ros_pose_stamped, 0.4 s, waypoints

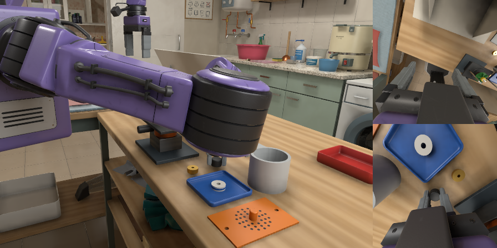R 436 -291 25, 0 0 -100, -68 73 0, 26. L 490 145 259, 0 0 -100, 0 -100 0, 94. Base. Camera -65 -711 328, 65 70 -31, 74 -68 2
right_pose: {position: {x: 0.4358, y: -0.2912, z: 0.0248}, orientation: {x: 0.368, y: -0.930, z: 0.001, w: 0.002}}
right_gripper: {position: 0.0257}
left_pose: {position: {x: 0.4902, y: 0.1448, z: 0.2590}, orientation: {x: -1.000, y: 0.000, z: 0.000, w: 0.000}}
left_gripper: {position: 0.0940}
base: {forward: 0.0000, left: 0.0000, turn_left: 0.000}

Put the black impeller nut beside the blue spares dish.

right_pose: {position: {x: 0.4356, y: -0.2903, z: 0.0166}, orientation: {x: 0.368, y: -0.930, z: 0.001, w: 0.000}}
right_gripper: {position: 0.0002}
left_pose: {position: {x: 0.4899, y: 0.1457, z: 0.2589}, orientation: {x: -1.000, y: 0.000, z: 0.000, w: 0.000}}
